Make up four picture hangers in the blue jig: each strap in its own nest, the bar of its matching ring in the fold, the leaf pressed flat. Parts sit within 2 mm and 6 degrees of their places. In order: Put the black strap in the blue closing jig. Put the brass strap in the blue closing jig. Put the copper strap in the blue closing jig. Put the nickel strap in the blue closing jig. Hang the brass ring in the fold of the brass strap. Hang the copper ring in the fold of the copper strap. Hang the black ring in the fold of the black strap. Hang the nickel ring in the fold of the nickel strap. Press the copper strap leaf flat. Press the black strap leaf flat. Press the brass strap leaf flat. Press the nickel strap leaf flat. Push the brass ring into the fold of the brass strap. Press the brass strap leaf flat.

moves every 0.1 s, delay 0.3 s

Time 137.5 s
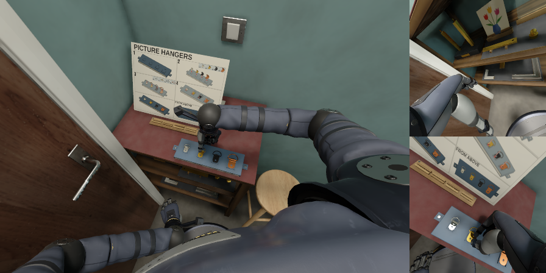C557 R496654339478590461528544586000t515537625i516555626m506544574r490540566l478539560e580597322 L467724288500600500536500407096t515512623i521394624m504394625r487393622l472396602e417623248 E479557

Rt501515494i502485493m500500497r500500497
Rt501505498i501495498m500500497r500500497l501501497
R501501500t501502499i501499499m500500497r500500497
R501505500t501502499m500500497r500500497l500500498
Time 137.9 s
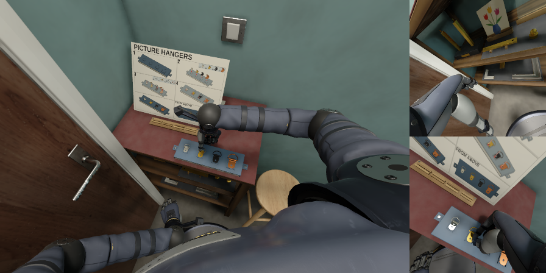C557 R496654339478590461528544586000t515541624i517551625m506544573r490540565l479539558e580597322 L467724288500600500536500407096t515512623i521394624m504394625r487393622l472396602e417623248 E479557

R501507499t500502499m500500497r500501498l500500498
R500507497l500501499
R499506496
R499506494499500499500t500505498i500495499m500500501r500501501l500500501
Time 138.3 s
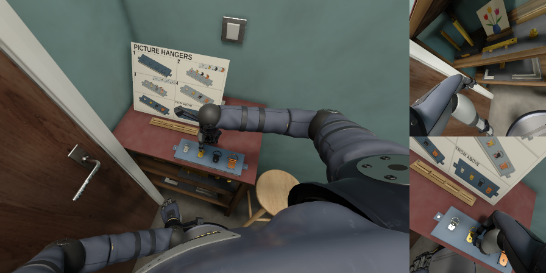C557 R496655339478590461528544586000t515541623i517552625m506544569r490540561l479540555e580597322 L467724288500600500536500407096t515512623i521394624m504394625r487393622l472396602e417623248 E479557

R499506493m500500502
R499506494t501506499r500500501l500499501
Rl500500501
hold
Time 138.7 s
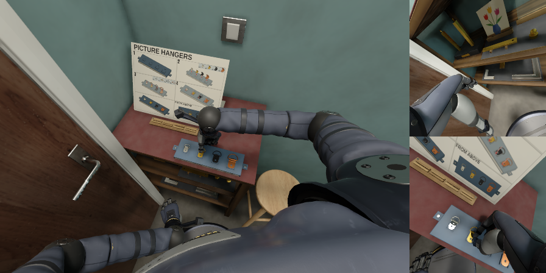C557 R496657338478590462528543586000t515541623i517551624m506544567r490541560l479541554e579598322 L467724288500600500536500407096t515512623i521394624m504394625r487393622l472396602e417623248 E479557

Rt501507498i501495498r499500501
Rm500500501
hold
hold
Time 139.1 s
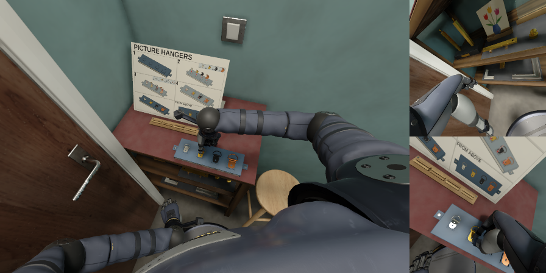C557 R496657337478590461528544586000t514540624i517550625m506544569r491541561l478540556e579598322 L467724288500600500536500407096t515512623i521394624m504394625r487393622l472396602e417623248 E479557

R499507495
R499510493
R498509491
R498508491
R498506492t502509497i501494498
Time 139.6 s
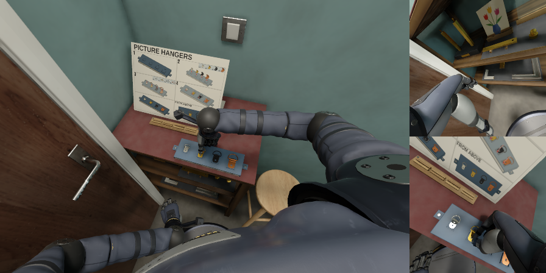C557 R496657337479590461528544586000t514540624i517550625m506544570r490541562l478540556e579599321 L467724288500600500536500407096t515512623i521394624m504394625r487393622l472396602e417623248 E479557

Rt502510497i501492497m500500499r500500499
Rt502511497i501491497l501500499
Rt502512496i502490496m500500498
R500504495t502513495i502489495r500500499
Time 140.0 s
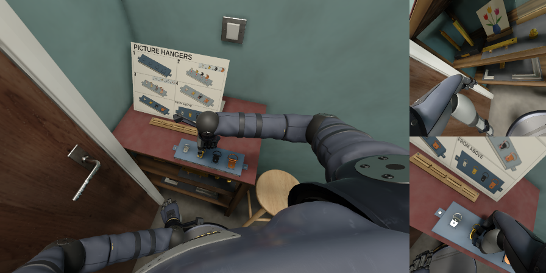C557 R495659335478590462528543586000t514540624i517551625m506544570r490541562l478540556e579600321 L467724288500600500536500407096t515512623i521394624m504394625r487393622l472396602e417623247 E479557

Rt502514495i502487495r500501499l500500499
Rt502511496i501490496m500500497r500501497l500500498
Rt502502499i501498500
Ri501499500l500501499
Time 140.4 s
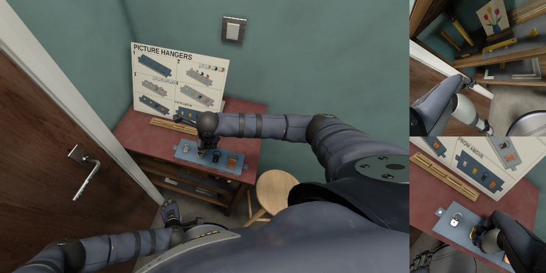C557 R495659335478590462528543586000t514541624i518550625m506544568r490541561l479540555e579600321 L467724288500600500536500407096t515512623i521394624m504394625r487393622l472396602e417623248 E479557

R500504496m500500501r500500501
R500506498i500499499m500500502l501500501
R500508500
R500509499m500500501r500500501
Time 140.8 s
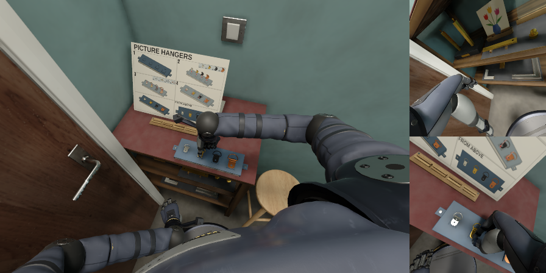C557 R495659335478590461528544586000t514539624i518550625m506544565r490542558l478540553e579600321 L467724288500600500536500407096t515512623i521394624m504394625r487393622l472396602e417623248 E479557

R500509499t501504498i500501500m500500501l500500501
R500510499
R500510499i500503501
R500508499
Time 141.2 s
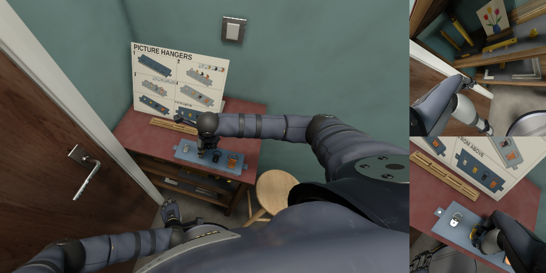C557 R495660336478590461528544585000t514538624i518548624m506544567r490542560l479541554e579600321 L467724288500600500536500407096t515512623i521394624m504394625r487393622l472396602e417623248 E479557

hold
Rt501505498
hold
Ri500506502
